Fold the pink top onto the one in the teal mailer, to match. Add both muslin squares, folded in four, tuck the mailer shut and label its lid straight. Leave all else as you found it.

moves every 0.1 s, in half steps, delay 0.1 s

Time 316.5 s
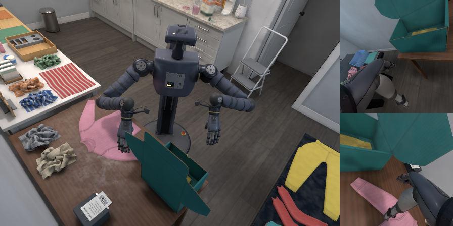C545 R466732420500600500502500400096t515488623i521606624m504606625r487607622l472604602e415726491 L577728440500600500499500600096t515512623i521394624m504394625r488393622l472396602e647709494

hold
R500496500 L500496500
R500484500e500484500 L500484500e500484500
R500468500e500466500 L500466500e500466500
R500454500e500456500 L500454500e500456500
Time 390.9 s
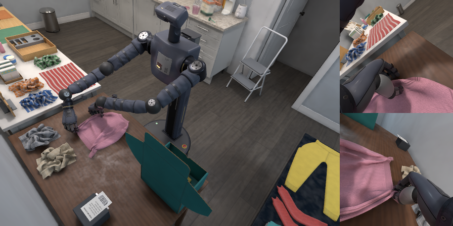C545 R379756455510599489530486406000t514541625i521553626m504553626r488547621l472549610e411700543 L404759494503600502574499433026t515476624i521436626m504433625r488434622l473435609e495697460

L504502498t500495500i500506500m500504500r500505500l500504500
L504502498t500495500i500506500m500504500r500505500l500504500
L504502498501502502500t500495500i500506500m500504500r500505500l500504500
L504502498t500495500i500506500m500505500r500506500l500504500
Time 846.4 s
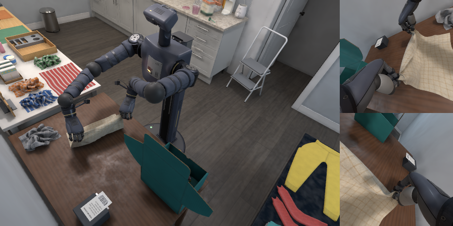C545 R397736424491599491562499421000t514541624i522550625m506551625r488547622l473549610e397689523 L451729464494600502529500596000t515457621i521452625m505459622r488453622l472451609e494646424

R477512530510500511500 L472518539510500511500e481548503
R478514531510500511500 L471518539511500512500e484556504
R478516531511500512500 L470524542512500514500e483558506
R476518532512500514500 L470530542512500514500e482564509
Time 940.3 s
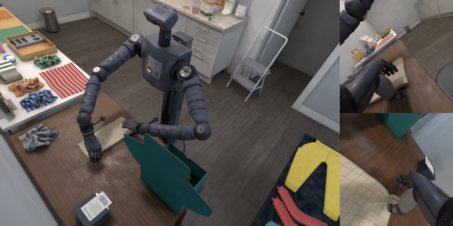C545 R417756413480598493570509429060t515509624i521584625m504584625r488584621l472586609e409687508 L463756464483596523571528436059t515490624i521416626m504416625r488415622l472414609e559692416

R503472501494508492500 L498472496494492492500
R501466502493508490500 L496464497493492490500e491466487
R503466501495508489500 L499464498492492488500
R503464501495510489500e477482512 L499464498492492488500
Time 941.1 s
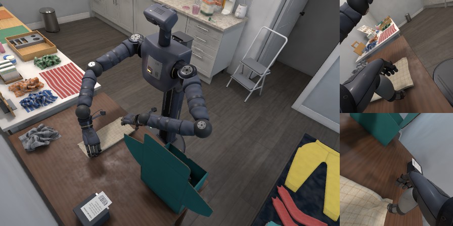C545 R419745413489599488562497421060t515509624i521584625m504584625r488584621l472586609e402683514 L463745462493599513579514440059t515490624i521416626m504416625r488415622l472414609e557683413

R502500499
R499498503499502498500 L499498498500498500500
R488490517502512495500 L493488490498488496500
R479482533503522492500 L488480481497478495500
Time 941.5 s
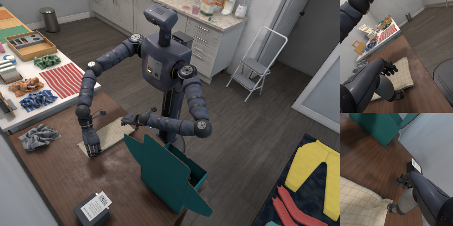C545 R418744415491599489559496419060t515509624i521584625m504584625r488584621l472586609e400682516 L463744461493599512582512444059t515490624i521416626m504416625r488415622l472414609e557682412

R473476540503528492500 L486476476498474492500
R473476540504528489500 L487476475497472490500
R475476539504528489500 L486476473495472491500
R475476539504528489500 L486476473496472493500
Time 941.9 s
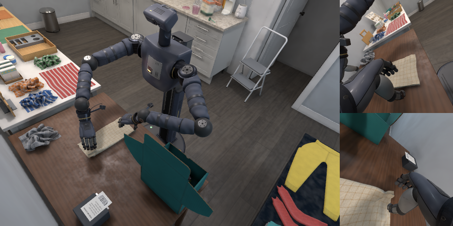C545 R413739423496600492540495409060t515509624i521584625m504584625r488584621l472586609e391678525 L460739455498600509592506461059t515490624i521416626m504416625r488415622l472414609e556680412

R475478539504528489500e470470542 L486476476496472493500
R476480541504528491500 L486478476496470493500
R485486546504526491500 L479486477499470494500
R497494551505524493500 L474496480501472497500
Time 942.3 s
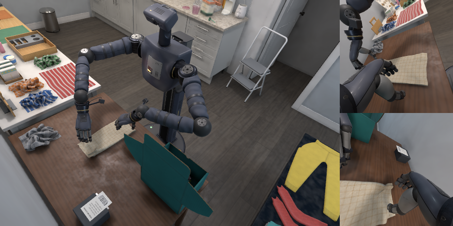C545 R408735433502600495520495402060t515509624i521584625m504584625r488584621l472586609e385672535 L456734450501600508598500483059t515490624i521416626m504416625r488415622l472414609e553679411

R501500551504524494500 L471500479500472500500
R501500551504524494500 L472500480500472500500e479504497
R500500554504522494500 L472500480500472500500e474502497
R500500554504522494500 L470500481500472500500
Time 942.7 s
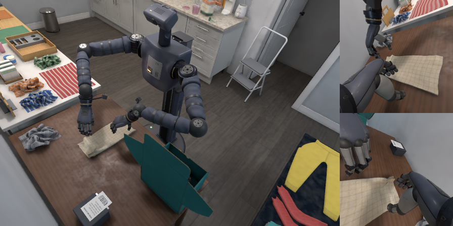C545 R408734444505600497503497400060t515509624i521584625m504584625r488584621l472586609e381670545 L450734445500600508600500504059t515490624i521416626m504416625r488415622l472414609e549680411

R502500553506522495500 L470500481500470500500
R502500548506522495500 L472500480500472500500
R507504537503518496500 L478504487501478502500
R513508522501514497500e497502513 L482508496501486502500
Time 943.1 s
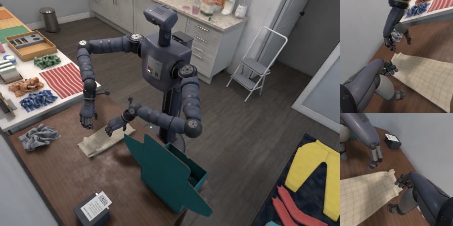C545 R409735454509600498487499401060t515509624i521584625m504584625r488584621l472586609e379671553 L444735442498600509597500524059t515490624i521416626m504416625r488415622l472414609e543682411

R514510515502512499500 L483508497500488500500
R516508514501512502500 L485508496500488500500
R516508514500510500500 L486508498500490500500
R514508515500510500500 L484508499500490500500
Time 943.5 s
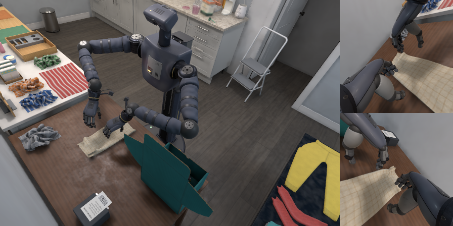C545 R413737458509600498478500402060t515509624i521584625m504584625r488584621l472586609e379672554 L440737441497600509595500532059t515490624i521416626m504416625r488415622l472414609e539685411

R514510515500512500500 L483508497500488500500
R514508515500510500500 L485508496500488500500
R509504509500506500500 L492506497
R504502503
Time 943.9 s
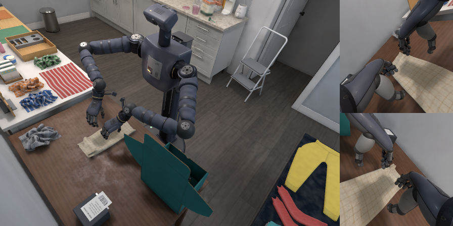C545 R415738460508600497471500404060t515509624i521584625m504584625r488584621l472586609e379675555 L437738441496600509592500539059t515490624i521416626m504416625r488415622l472414609e536687412

hold
hold
R504528496500502500500 L496528500500506500500
R507558492501504497500 L492558497500512500500
R509570491501506497500e512540483 L491570496502514499500e497522508
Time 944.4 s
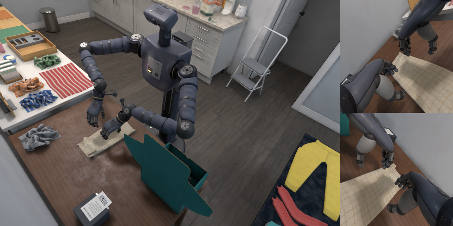C545 R416742460509600497470500405060t515509624i521584625m504584625r488584621l472586609e380679553 L437742441497600509593500536059t515490624i521416626m504416625r488415622l472414609e536689413

R507566492499506498500e512536485 L491566496503512501500e495518507
R506550495 L495550498501508502500
R503532501 L498532501
R501522502 L501524502
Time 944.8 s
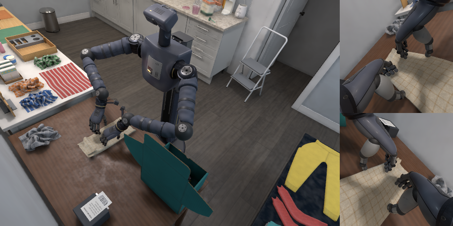C545 R417755458510599497467500406060t515509624i521584625m504584625r488584621l472586609e382685551 L435755440497599510596500529059t515490624i521416626m504416625r488415622l472414609e535693414

R500522500 L500522500
R500514500 L500512500
R500504500
hold
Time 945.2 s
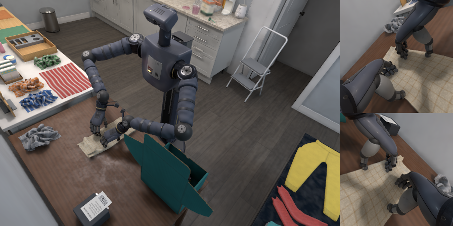C545 R417759458510599497467500406060t515509624i521584625m504584625r488584621l472586609e382687551 L435759440497599510596500529059t515490624i521416626m504416625r488415622l472414609e535694415

hold
hold
hold
R500502500 L502502499
R500504500 L500504500
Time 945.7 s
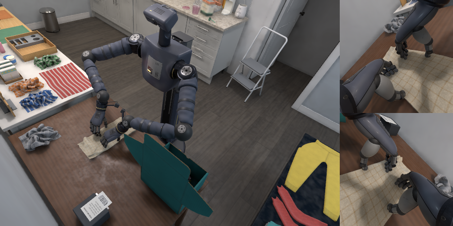C545 R417759459510599497467500406060t515509624i521584625m504584625r488584621l472586609e382687551 L435759440497599510596500529059t515490624i521416626m504416625r488415622l472414609e535694415

R500504500 L500504500
R502504499 L500504500
L500504500
R501502502
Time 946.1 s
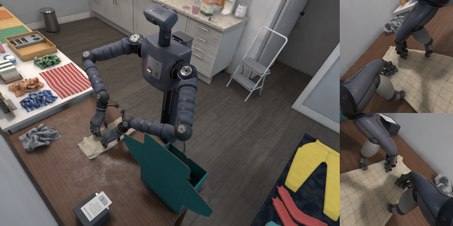C545 R417760458510599497467500406060t515509624i521584625m504584625r488584621l472586609e383688551 L435760440497599510596500529059t515490624i521416626m504416625r488415622l472414609e535695415

R501502502 L500502500
hold
R500500500
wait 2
R500504500 L501502502
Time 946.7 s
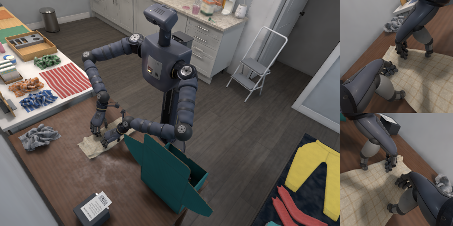C545 R417760459510599497467500406060t515509624i521584625m504584625r488584621l472586609e383688551 L435760440497599510596500529059t515490624i521416626m504416625r488415622l472414609e535695415

R500506500 L499506503
R500506500m500500501 L498510501
R500508500 L500512500
L501510502
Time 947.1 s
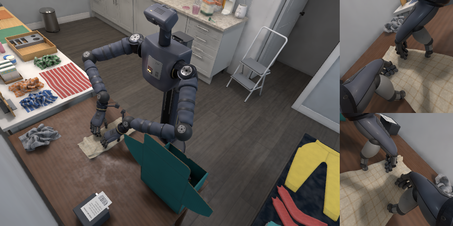C545 R417760458510599496467499406060t515509624i521584625m504584625r488584621l472586609e383688551 L435760440496599509596501529059t515491624i521416626m504417625r488415622l472414609e535695415

Lm501499501
Rm499500501 L501510502501500497500
R501508502m499501501 Lm501498501
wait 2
Rt500504500i500496500m500497501r500497500l500496500 Lt500496500i500503500m500502501r500503500l500503500
Rt500506500i500495500m501495500r500495500l500494500 Lt500495500i500504500m500504501r500505500l500505500
Ri500495500r500495500 Lt500495500i500505500
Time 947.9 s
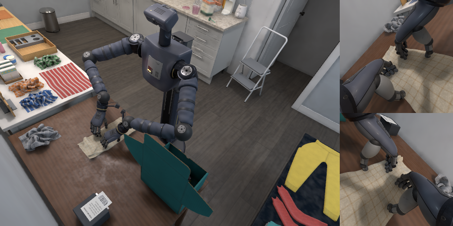C545 R418760458509599495467499406059t515510624i521584625m503583625r488584621l472585609e383688551 L435760440496600509596501529059t515490624i521416626m504417625r488416622l472414609e535696415

R501510502t500505500i500495500m500495500r500495500l500495500 L501508502t500495500i500505500m500505501r500505500l500504500
Rt500504500i500495500m500496500r500495500l500494500 Lt500496500i500505500m500505500r500505500l500505500
Rt500504500i500495500m500496501r500495500l500494500 L503510501t500496500i500505500m500505500r500505500
Rt500504500i500495500m500496501r500495500l500494500 Lt500496500i500505500m500505500r499505500l500505500
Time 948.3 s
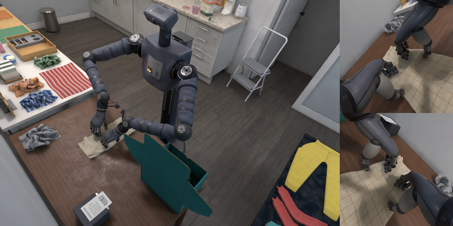C545 R418760458509599496467499406047t515515624i521576625m504579624r488576621l472576609e383688551 L435760440496600509596501529047t515485624i521423626m504421625r488423622l472422609e535696415

Rt500504500i500495500m500496501r500495500l500495500 Lt500496500i500506500r499505500l500505500
Rt500504500i500495500m500496500r500496500l500495500 Lt500496500i500506500m500504501r500505500l500505500
Rt500504500i500495500m500496500r500496500l500495500 Lt500495500i500506500m499504501r500505500l500505500
Rt500504500i500495500m500496500r500496500l500495500 Lt500495500i500506500r500505500l500505500
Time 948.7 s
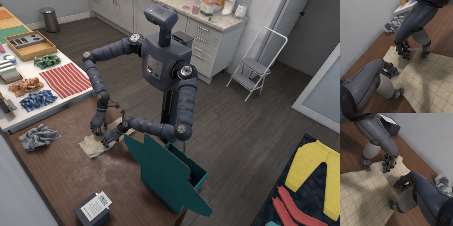C545 R418760458509599496467499406039t515519624i521570625m504575625r488570621l472570609e383688551 L435760440496600509596501529039t515482624i521431626m505425625r487429622l472428609e535695415

Rt500505500i500495500m500496501r500496500l500495500 Lt500495500i500506500m500505500r500505500l500505500
Rt500505500i500495500r500496500l500495500 Lt500495500i500506500m500501500r500505500l500505500
Rt500505500i500495500m499496501r500496500l500495500 Lt500495500i500506500r500505500l501506500
Rt500505500i500495500m499496500r500496500l500495500 Lt500495500i500506500m500499500r500505500l501506500
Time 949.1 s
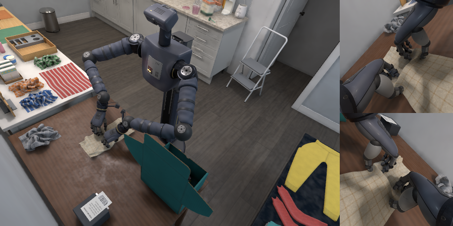C545 R418760458510599496467499405030t515523624i521564625m505572625r488566621l472563609e383688551 L435760440496599509596501529029t515477625i521438626m504427625r487435622l472434609e535696415

Rt500505500i500495500m500499500r500496500l501495500 Lt500494500i500507500r500505500l500506500
Rt500505500i500495500m500501500r500495500l501495500 Lt500494499i500508499r500505500l500505500
R497512504t500505500i500495500r500495500l500495500 Lt500494499i500508499m499499500r500505500l500505500
Rt500506500i500494500r500495500l500495500 Lt500494500i500508499r500506500l500506500
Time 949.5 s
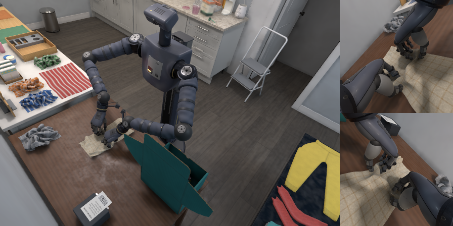C545 R418760458510599496467499405023t515527625i521559626m504572625r488561621l473558609e383688551 L435760440496599509596501529023t515472625i521443626m505426625r487441622l472441609e535695415

R498510501t499506500i500494500m500501501r500495500l500495500 L502510499i500504499r500506500l500506500
Rt499507499i500493499r500495500l500495500 Lt500496500i500502499m500499501r500506500l500506500
Rt499501499i500492498r500495500l500496500 L502512499t500494500r500506499l500505500
Rt500509498i500494498m500499500r500501500l500503500 Lt500494500i500498500m500499501r500506499
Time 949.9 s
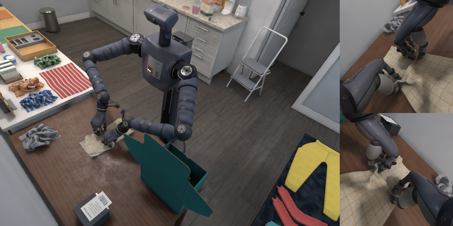C545 R418760458510599496467500405018t515530625i521554626m504572625r488555622l472552609e383688551 L435760440496600509596501529015t515468625i521449626m504426625r487447622l472448610e535695415

Rt502523492i499488495m500495499l500508500 Lt500493498i500505498m500501500r500495500l500497500
Rt504537483i498482491m500491498 L502510499t502477491i499515494m500506499r500495500l501493500
Rt505539478i498478488m500489497 Lt504463481i498522489m500511497
Rm500491497r499500500l501500500 Lt506459477i496524487m500511497l500497500
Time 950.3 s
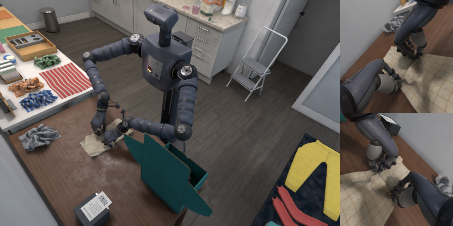C545 R418760458510599496467499405005t515539623i521550625m504566623r488556621l472557609e383688551 L435760440497600509596500529008t515464624i522452625m504430624r487446622l473446610e535696415

Rt506535480i497475488m500495499r500498500l500498500 Lt506460477m500508498r500501500
Ri497474487 L501508497t507464479i496526486l500501500
Rt507533481i497473486m500497500r500497500l500498500 L499510498t507464479m500502500r500502500l500502500
R496510502t507532481i496472485m500496499r500497500l500497500 Lm500502500r500502500
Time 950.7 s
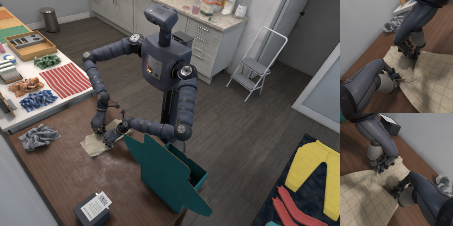C545 R418760458510599496467499405000t513545621i522552626m504560622r488554621l472556609e383688551 L435760440496599509596501529000t513458622i522450626m504439622r487446621l472444610e534696415

Rt507532481 L502512499l500502500
Rr500498500 Lt508464479
Lr501502500
hold
R499512503 Lm500502499
L502512499r500501500
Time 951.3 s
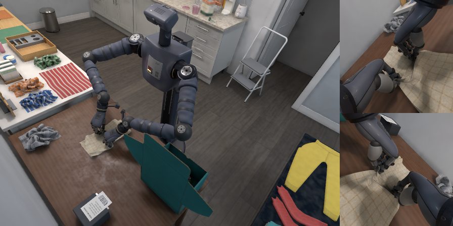C545 R418760458510599496467499405000t512548621i522552626m504560622r488551621l472553609e383688551 L435760440496599509596501529000t513457623i522449626m504440622r488448622l472447610e534696415

R499510503m500496499
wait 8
R499490503 L502492499
R497472504504500498500 L502472499504500498500
R496458502 L502458499
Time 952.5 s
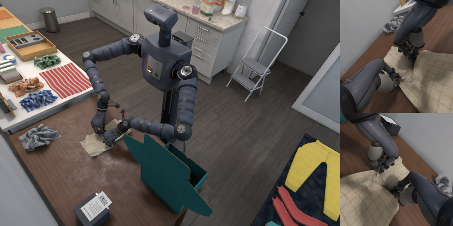C545 R418758458511599497467500406000t512548620i523552626m504560623r488551621l472553609e382687551 L435758441497599510596500529000t513456622i522448626m504440622r487448622l472447610e535695415

R497454504t508530482 L504454498502500499500
R498452505499500498500 L505452497
R497456504 L503454496502498499500
R496472502e494476501 L503474496
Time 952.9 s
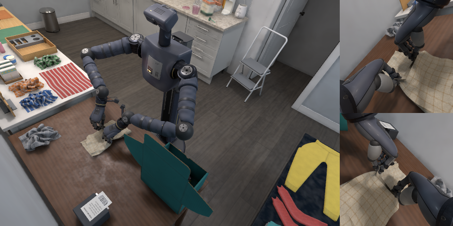C545 R418748459512599496467501406000t512549621i523553626m504561623r488551621l472553609e381682552 L435748441497599512596500529000t513456622i522448626m504440622r487449622l472447610e535690413

Re497486499 L503492496
hold
Rl500499500
hold
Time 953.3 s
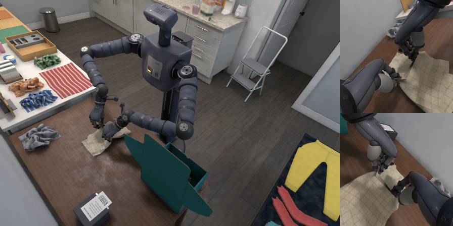C545 R418746458512599497467501406000t512549621i523553626m504561623r488551621l472553609e380680552 L435747441497599512596499530000t513456622i522448626m504440622r487449622l472447610e536690413

hold
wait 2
R497486504 L504484498
R500470504 L504468500500502500500
R500464504500500500500 L504462498
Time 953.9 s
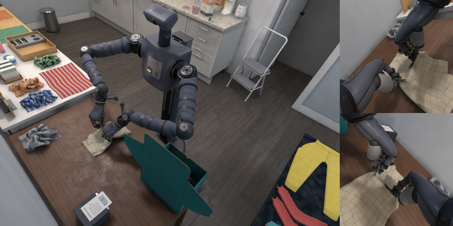C545 R418743459512599497467501406000t512549621i523553626m504561623r488551621l472552609e380679552 L436744441497599513596499529000t513456622i522448626m504440622r487449622l472447610e536688413

R500464504 L504462498500500500500
R500464504499500498500 L503462501501500502500e503474492
R497466504 L503464501e505478493
R497478504 L502476499
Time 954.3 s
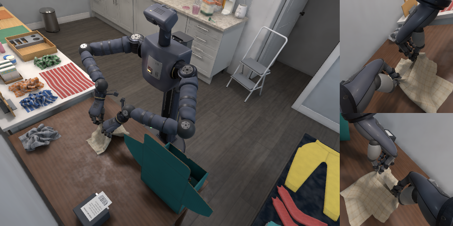C545 R419736459513599496467500406000t512549621i523553626m504561623r488551621l472552609e379675554 L436736442496599513596500529000t513456622i522448626m504440622r487449622l472447610e536684411

hold
R498498501
hold
hold
R498508501 L501508497
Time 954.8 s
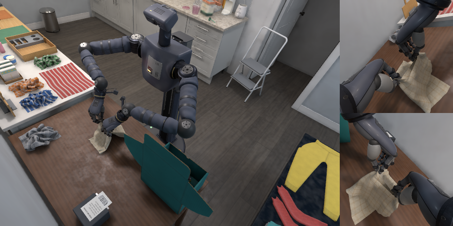C545 R419735459513599496467501405000t512549621i523553626m504561623r488551621l472552609e379675554 L436735442496599513596500529000t513456622i522448626m504440622r487449622l472447610e536684411

R497516499 L501518497
R496520497 L501522497
R497522499 L500522496
R497522499 L500522496
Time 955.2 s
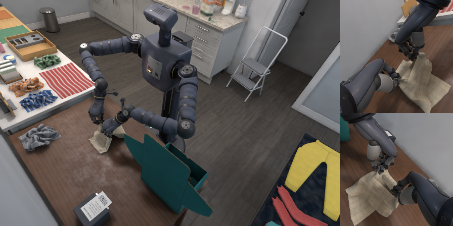C545 R419737459513599496467501405000t512549621i523553626m504561623r488551621l472552609e379676553 L436737441496599513596500529000t513456622i522448626m504440622r487449622l472447610e536685412

R496520500 L501522497
R496520500 L501520497
R497522499e501504497 L501520497
R497522499498500501500 L500522496
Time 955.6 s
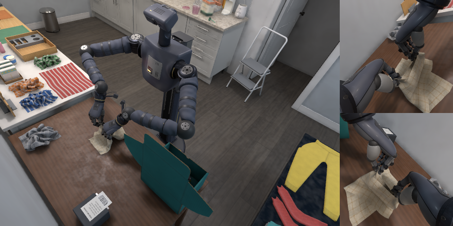C545 R418742459513599496467501405000t512549621i523553626m504561623r488551621l472552609e380679553 L436742441496599513596500529000t513456622i522448626m504440622r487449622l472447610e536688412

R497520499 L500522496500498500500
R497520499 L499520498
R497518499 L499518498499500498500
R498518501501500502500 L501518497
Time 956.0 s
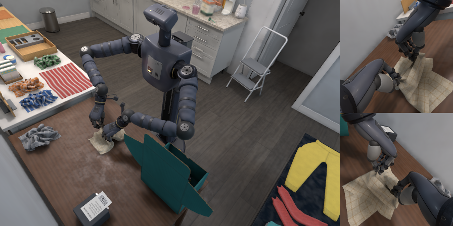C545 R418747458513599495467500405000t512549621i523553626m504561623r488551621l472552609e380681553 L435747441496599513596500529000t513455622i522448626m504440622r487449622l472447610e536690413

R498518501 L501518497
R497520499 L501518497
R497520499 L501518497
R498518501501500502500 L501520497
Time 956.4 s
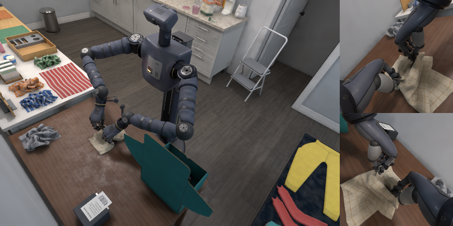C545 R418751458513599496467500405000t512549621i523553626m504561623r488551621l472552609e381684552 L435751440497599513596499529000t513455622i522448626m504440622r487449622l472447610e536692414

R498518501 L501520497497500499500e496502502
R496518500 L501518497
R496518500 L499516498t508466479
R498520501 L501518497
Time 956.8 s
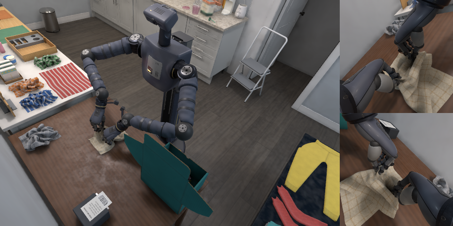C545 R418754458512599496468500405000t512549621i523553626m504561623r488551621l472552609e382686552 L435755440497599512596499529000t513455622i522448626m504440622r487449622l472447610e535693414

R498518501501500502500 L501518497
R498510501 L501512497
R498504501
hold
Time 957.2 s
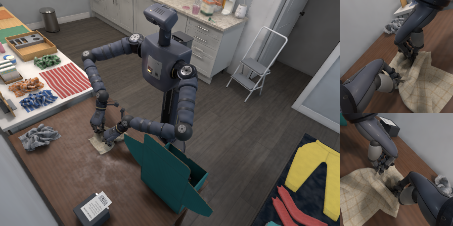C545 R418757458512599496468500405000t512549621i523553626m504561623r488551621l472552609e382687551 L435757440497599512596500529000t513455622i522448626m504440622r487449622l472447610e535694415

hold
Rt508524485i496476488m500496498r500502501l500502500
R496498502t505504496i498494496m500503500r499510501l499509501
Rt503478504i499514500m500511502r500518501l499517501
R496498502t504469504i499521499m500513502r500521500l500519500
R496498502t504467504i498523499m500511502r501514499
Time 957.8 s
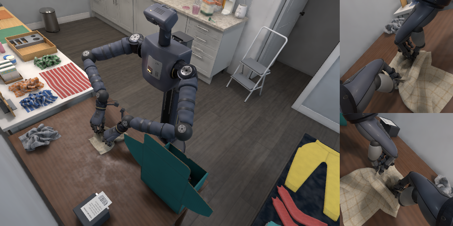C545 R418757458512599496468500405000t512546620i522556626m504565624r487560622l471561610e382687551 L435757440497599512596500529000t512455622i522448626m504440622r487449622l472447610e535694415

R498496501t501483501i499513499r500508499l501509499
R498496501t500495500i500504500m500502500l501505499
Rt500501500
R498498501i500499500 Lt511470481
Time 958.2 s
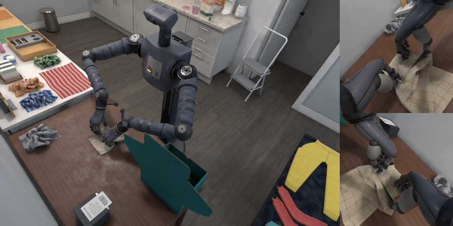C545 R417756458511599496468500405044t515517624i521576625m504576625r487575622l472577609e382686552 L435757440497599512596499529000t509452621i522451625m504438623r487448622l472447610e535694415

R498496501i500499500
hold
R498496501
R498486501
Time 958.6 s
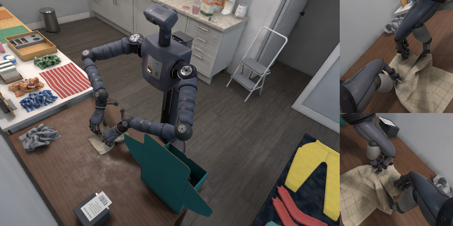C545 R417756458511599496468500405043t515518624i521575625m504576625r487576622l472577609e382686552 L435757440497599512596499529000t509452620i522451625m504438623r487448622l472447610e535694415

R497476499
R496472497
R496474497e495480498
R496472497e495478498
